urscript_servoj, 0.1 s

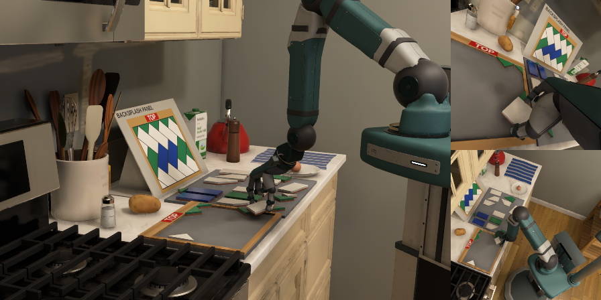R joints 74 49 131 -38 8, 201 -409 54, 8 2 -100, 18 -98 0, 34, tips 15 12 124, 15 76 125, 6 45 63. Torso joints 852. Base. Camera 1090 973 540, -48 -85 -20, -87 48 3
servoj([1.2836, 0.8572, 2.2922, -0.6573, 0.1353])
rq_move(166)
set_thumb([0.015, 0.012, 0.124])
set_index([0.015, 0.076, 0.125])
set_middle([0.006, 0.045, 0.063])
set_torso([0.852])
set_base([0.000, 0.000, 0.0000])

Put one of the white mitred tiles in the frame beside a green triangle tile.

servoj([1.2843, 0.8623, 2.2876, -0.6578, 0.1347])
rq_move(206)
set_thumb([0.017, 0.024, 0.123])
set_index([0.016, 0.065, 0.124])
